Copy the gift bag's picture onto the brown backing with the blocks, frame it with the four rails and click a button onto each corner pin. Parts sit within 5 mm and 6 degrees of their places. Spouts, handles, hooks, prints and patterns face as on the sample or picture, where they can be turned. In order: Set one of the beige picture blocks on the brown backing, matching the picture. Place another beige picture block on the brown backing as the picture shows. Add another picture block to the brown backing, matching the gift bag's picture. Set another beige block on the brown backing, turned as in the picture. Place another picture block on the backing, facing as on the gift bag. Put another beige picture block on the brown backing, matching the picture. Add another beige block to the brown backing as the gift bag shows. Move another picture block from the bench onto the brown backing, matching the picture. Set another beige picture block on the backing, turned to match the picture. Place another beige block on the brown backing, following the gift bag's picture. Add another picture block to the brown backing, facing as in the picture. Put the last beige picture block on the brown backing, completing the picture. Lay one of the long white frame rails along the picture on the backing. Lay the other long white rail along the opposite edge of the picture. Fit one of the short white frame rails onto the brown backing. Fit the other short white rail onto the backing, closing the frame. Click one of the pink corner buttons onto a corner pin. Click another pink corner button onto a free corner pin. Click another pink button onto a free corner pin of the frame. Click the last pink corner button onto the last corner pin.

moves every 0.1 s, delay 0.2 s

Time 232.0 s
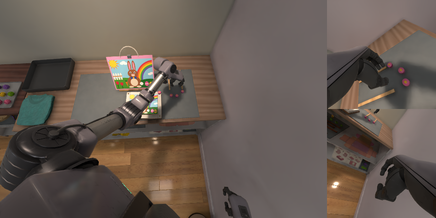C569 R581683201500600500515500599013t516527609i523566609m505544574r489540566l473538559e554605105 L525683368498600499402498482033t515477624i523429625m505429625r489460566l473463559e464635295 E541569

L506504501
L500501500
hold
L500501500
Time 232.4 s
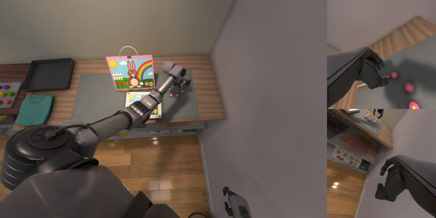C569 R581683201500600501515499599013t516527609i523566609m505544574r489540566l473538559e554605105 L535687369500600499404499470033t515477624i523429625m505429625r489460566l473463559e472632295 E541569

L501510497
L502519493501500500500
L502525491
L502525493
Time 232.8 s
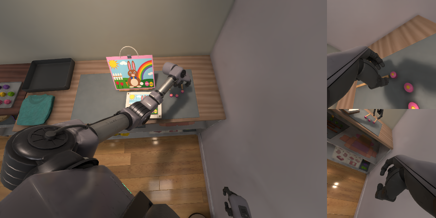C569 R581683201500600501515499599013t516527609i523566609m505544574r489540566l473538559e554605105 L536690368500600500405500470033t515477624i523429625m505429625r489460566l473463559e473632295 E541569

L501523496
L501518499
L500511500
L500504500
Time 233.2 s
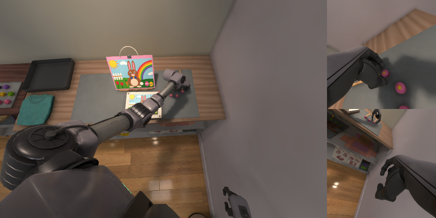C569 R581683201500600500515499599013t516527609i523566609m505544574r489540566l473538559e554605105 L536700366500600500404500470033t515477624i523429625m505429625r489460566l473463559e474632293 E541569

hold
hold
Lt500497500i500504500m500504500
Lt500496500i499505500m500505500
Lt500496500i499505500m500505500
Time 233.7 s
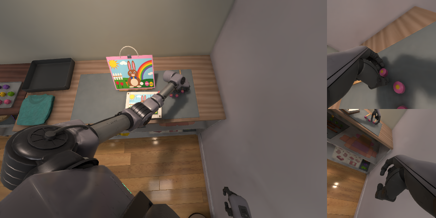C569 R581683201500600501515499599013t516527609i523566609m505544574r489540566l473538559e554605105 L536701366500600500405500470033t515477624i523429625m505429625r489460566l473463559e474632294 E541569

Lt500496500i499506500m500505500
Lt500496500i499506500m500505500
Lt500496500i499506500m500505500
Lt500501500i500501500m500506500
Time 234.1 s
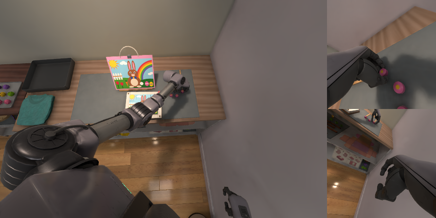C569 R581683201500600501515499599013t516527609i523566609m505544574r489540566l473538559e554605105 L536701366500600500405500470021t515472624i522436626m505436626r489460566l473463559e474632294 E541569

Lm500506500
Lt500498499i500503499m500501499
L500498500t500491499i500505499m500501499
L500486500t501488497i499506498m500501498r500500497l500500498
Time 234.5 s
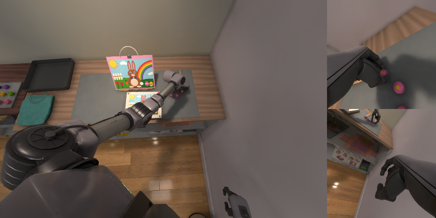C569 R581683201500600501515499599013t516527609i523566609m505544574r489540566l473538559e554605105 L536701366500600500404500470019t515473625i522438626m505442626r489460566l473463559e474632294 E541569

L500472500t501491498i500505499
L498463500t501491498i499506498m500504498r500500497l500500497
L491462500500500500500t501491498i499507498r500500497
L471471499t501490497m500505498l500500498
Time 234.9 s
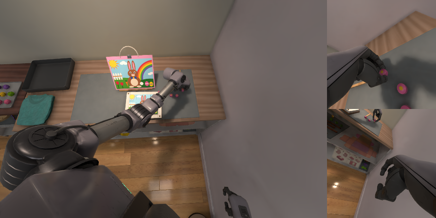C569 R581683201500600500515499599013t516527609i523566609m505544574r489540566l473538559e554605105 L536694366500600501404500470016t515470624i522439626m505440625r489460563l473463557e473633292 E541569

L450483497t502488497i499508498r500500497l500500498
L436492496r500499497l500500498
L435495497l500499498
L434495497r500499498l500499498
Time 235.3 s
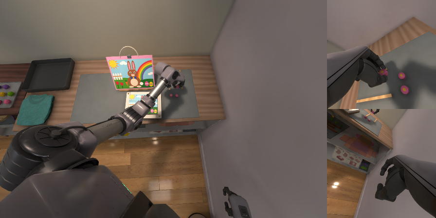C569 R581683201500600501515500599013t516527609i523566609m505544574r489540566l473538559e554605105 L522683365500600501405500470015t515470624i522439626m505441625r489460559l473463555e462639290 E541569

L433496497
L433497497
L433498497r500499499l500499499
L433500497
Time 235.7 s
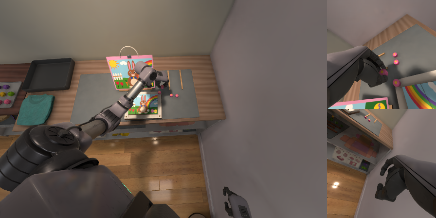C569 R581683201500600501515499599013t516527609i523566609m505544574r489540566l473538559e554605105 L495681363500600501404500470015t515470624i522439626m505441625r488458557l473462553e434642289 E541569

L435503497
L435506497m500504499r500499499l500499499
L435508497
L436510497
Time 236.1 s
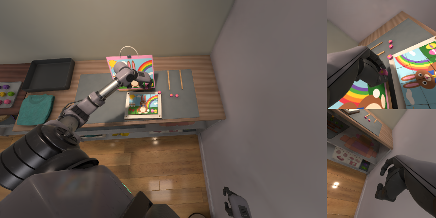C569 R581683201500600501515499599013t516527609i523566609m505544574r489540566l473538559e554605105 L467681361500600501404500470015t515470624i522439626m505441625r488457556l472461552e400631289 E541569

L441511497
L450511497
L462509499
L479505499
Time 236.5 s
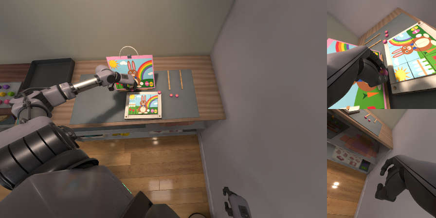C569 R581683201500600501515499599013t516527609i523566609m505544574r489540566l473538559e554605105 L441685359500600501404500470015t515470624i522439626m505441625r488457555l472460551e377605293 E541569

L493501500
hold
L500500500500501500500
hold
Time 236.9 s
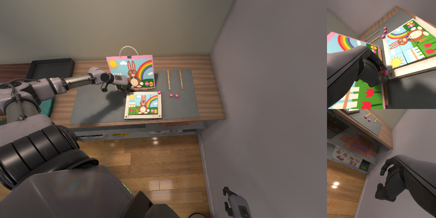C569 R581683201500600501515499599013t516527609i523566609m505544574r489540566l473538559e554605105 L434687359500600501405500470015t515470624i522439626m505441625r488457555l472460551e374595295 E541569

hold
L501500500
hold
L501504498499500499500
L503511495i499509497
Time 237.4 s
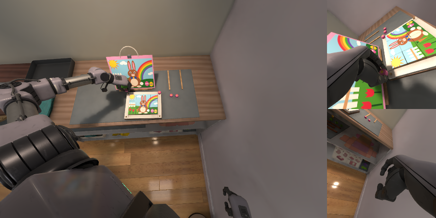C569 R581683201500600501515499599013t516527609i523566609m505544574r489540566l473538559e554605105 L434687359500600501404500471015t515470624i522439626m505441625r488457555l472460551e374595295 E541569

L504515493499500498500
L504513495
L501510498
L500508500
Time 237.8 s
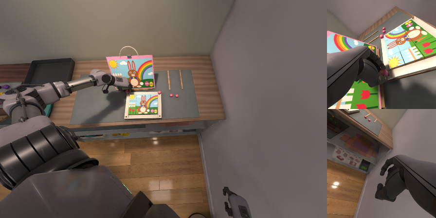C569 R581683201500600500515500599013t516527609i523566609m505544574r489540566l473538559e554605105 L435691357502600500404502471015t515470624i522439626m505441625r488457555l472460551e375601293 E541569

L500507500
hold
L501501499
hold
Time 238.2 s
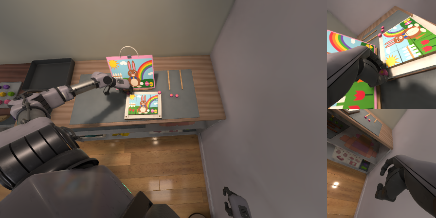C569 R581683201500600501515499599013t516527609i523566609m505544574r489540566l473538559e554605105 L435694357502600500404502471015t515470624i522439626m505441625r488457555l472460551e376606290 E541569

hold
Lt501494499i500504499m500502500
Lt501500500i500500501m500501500
Lt500501500i500499500m500499500
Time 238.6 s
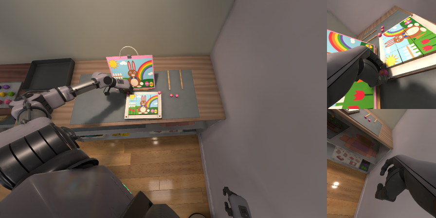C569 R581683201500600501515499599013t516527609i523566609m505544574r489540566l473538559e554605105 L435695357502600500404502471015t514471624i522440626m505441625r488457555l472460551e376607290 E541569

hold
Lt500500499i500499499m500498499
Lt501500500i500498500m500498500
Lt501504500i500495500m500494500
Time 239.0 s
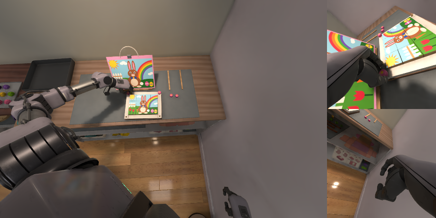C569 R581683201500600501515499599013t516527609i523566609m505544574r489540566l473538559e554605105 L435695357502600500404502471018t514473625i522439626m505440626r488457555l472460551e376607290 E541569

L500498500t501508500i501491500m500489500r500502505l500501504
L500489501t500506500m500492500r500501505
L498481501500500501500t500502500r500501505l500501505
L491483498498500506500t500498500r500501505l500501504
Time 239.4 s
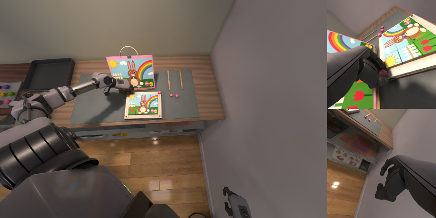C569 R581683201500600500515499599013t516527609i523566609m505544574r489540566l473538559e554605105 L435695356502600500404502471028t515477624i522433626m505434625r488457557l472460552e376606290 E541569

L485492494497500510500r500501505l500501504
L488501494498500508500r500501504
L493506496499500505500
L498508498
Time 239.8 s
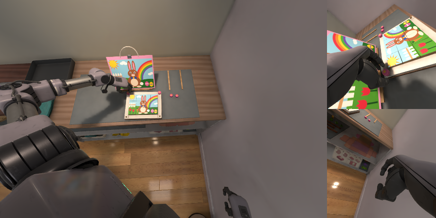C569 R581683201500600501515499599013t516527609i523566609m505544574r489540566l473538559e554605105 L432689355495600498404494471034t515478624i523429626m505430625r489459564l473462558e373595295 E541569

L500508498
L500509498
L499511497i500499500m500497501
L497513496m500496502
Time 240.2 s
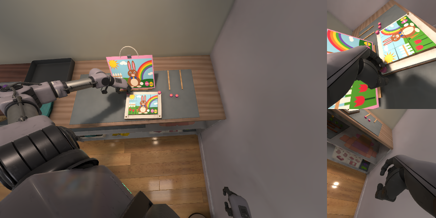C569 R581683201500600501515499599013t516527609i523566609m505544574r489540566l473538559e554605105 L430690354491600497405490471032t515477624i523430625m505431624r489460566l473462559e373597293 E541569

L497514495i500496501m500494503
L496514495m500492504
Li501493503m500489505
Li501492503m500488505
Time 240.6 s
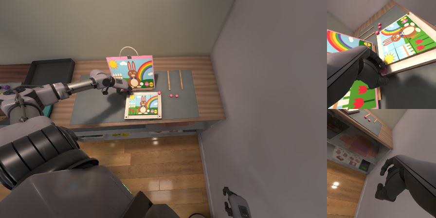C569 R581683201500600501515499599013t516527609i523566609m505544574r489540566l473538559e554606105 L431692354492600498405492471028t515477624i522433624m505435622r489460566l473462559e374600292 E541569

Li501491504m500486506
L494513495i501490504m500485506
L494507496i501489503m500483506
L494502497i501488503m500482506
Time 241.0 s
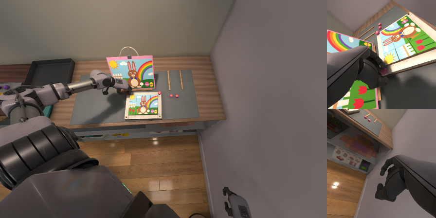C569 R581683201500600501515499599013t516527609i523566609m505544574r489540566l473538559e554606105 L432692354493600498404492471027t515477624i522434624m505436623r489460566l473462559e374600292 E541569

L496496499i501489502m500483505
L499490501i500499500
L506484502500497501500i500506499m500487503
L514481501500494500500i499506498m500504499
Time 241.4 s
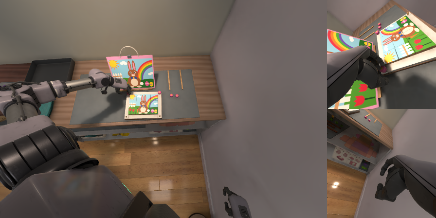C569 R581683201500600501515499599013t516527609i523566609m505544574r489540566l473538559e554605105 L430690354491600497405491471037t515477624i523422627m505428626r489460566l473462559e373595294 E541569

L529485500500490499500i500504499m500511497
L544492501501485499500m500511497
L555495501501480499500m500506498
L560494502502478499500
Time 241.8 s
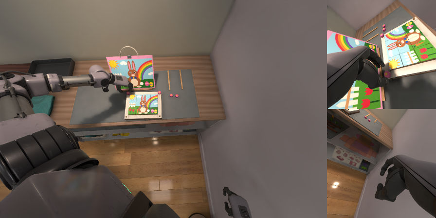C569 R581683201500600501515499599013t516527609i523566609m505544574r489540566l473538559e554605105 L436683355491600496407491464037t515477624i523429626m505423627r489460566l473462559e373590297 E541569

L562493504502477498500
L562495503502477498500
L560498502502478499500
L561501502502478499500
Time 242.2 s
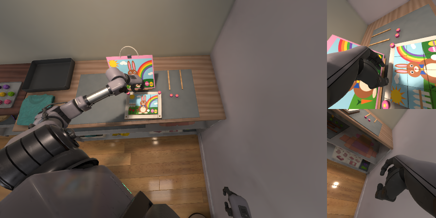C569 R581683201500600500515500599013t516527609i523566609m505544574r489540566l473538559e554605105 L460681356495600496423493437034t515477624i523429626m505429626r489460566l473462559e389627283 E541569

L561505502502478499500
L560508502502478499500
L559512501502479500500
L554513501502481500500
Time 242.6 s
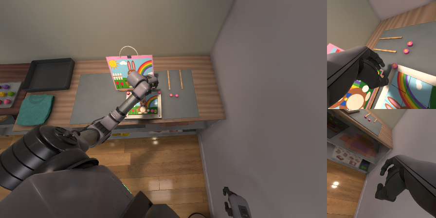C569 R581683201500600500515500599013t516527609i523566609m505544574r489540566l473538559e554606105 L485681358498600497447496416033t515477624i523429626m505429626r489460566l473462559e428648273 E541569

L546512501502484500500
L535510501502488500500
L519507500501494500500
hold
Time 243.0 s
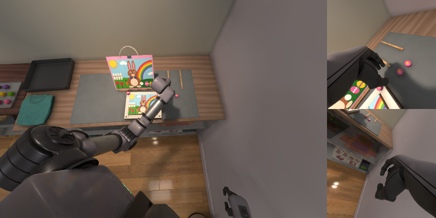C569 R581683201500600500515500599013t516527609i523566609m505544574r489540566l473538559e554606105 L508685359500600499473499404033t515477624i523429626m505429626r489460566l473462559e459648268 E541569

hold
hold
hold
hold
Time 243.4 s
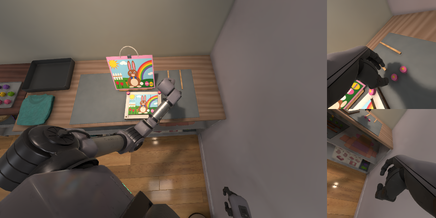C569 R581683201500600500515500599013t516527609i523566609m505544574r489540566l473538559e554605105 L513687359500600499478499402033t515477624i523429626m505429626r489460566l473462559e464647267 E541569

L499501500
hold
L499501500500499500500
hold
L500500500500500500500
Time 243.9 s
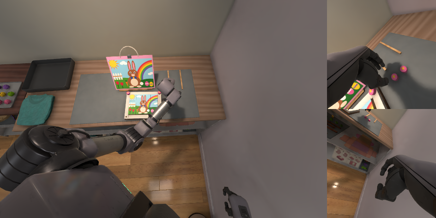C569 R581683201500600500515500599013t516527609i523566609m505544574r489540566l473538559e554605105 L512687359500600500478500402033t515477624i523429626m505429626r489460566l473462559e464647267 E541569

L500500500
L501505498
L504514496
L506521494500501500500
L506524494
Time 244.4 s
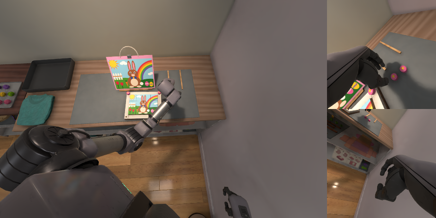C569 R581683201500600501515499599013t516527609i523566609m505544574r489540566l473538559e554605105 L512689359500600500478500402033t515477624i523429626m505429626r489460566l473462559e464647267 E541569

L504525495
L502522498
L501515499
L500507500
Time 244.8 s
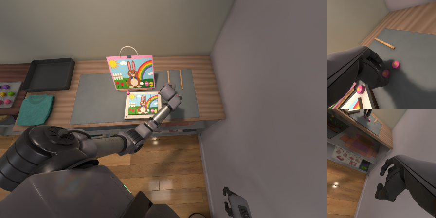C569 R581683201500600500515500599013t516527609i523566609m505544574r489540566l473538559e554605105 L514699357500600499477499403033t515477624i523429626m505429626r489460566l473462559e464647265 E541569

hold
L500500500
hold
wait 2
L501499500
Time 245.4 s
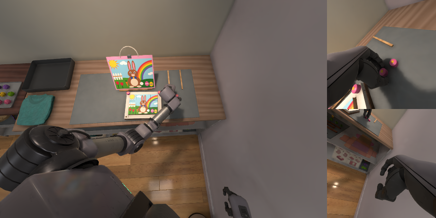C569 R581683201500600501515499599013t516527609i523566609m505544574r489540566l473538559e554605105 L515701357500600500478500403033t515477624i523429626m505429626r489460566l473462559e464647265 E541569

hold
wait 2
Lt500497500i500505500m500504500
Lt500496500i499506500m500506500
Lt500495500i499506500
